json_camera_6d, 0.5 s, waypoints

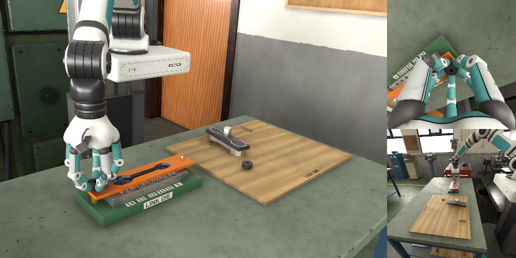R -208 110 735, -6 93 37, -67 -31 67, 21, tips 0 -19 145, 18 -6 146, 11 14 145, -11 15 145, -19 -5 145. Base. Camera 457, 6 -93 -36
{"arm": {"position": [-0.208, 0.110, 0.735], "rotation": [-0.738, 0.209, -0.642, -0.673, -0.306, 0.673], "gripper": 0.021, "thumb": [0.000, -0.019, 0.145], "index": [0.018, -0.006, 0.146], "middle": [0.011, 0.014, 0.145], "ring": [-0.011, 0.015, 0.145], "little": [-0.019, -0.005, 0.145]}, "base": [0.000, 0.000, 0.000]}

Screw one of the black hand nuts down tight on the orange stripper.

{"arm": {"position": [-0.207, 0.108, 0.734], "rotation": [-0.956, 0.049, -0.288, -0.285, -0.367, 0.885], "gripper": 0.006, "thumb": [0.000, 0.003, 0.131], "index": [-0.014, 0.001, 0.123], "middle": [-0.010, -0.006, 0.126], "ring": [0.007, -0.009, 0.125], "little": [0.015, -0.005, 0.122]}, "base": [0.000, 0.000, 0.000]}
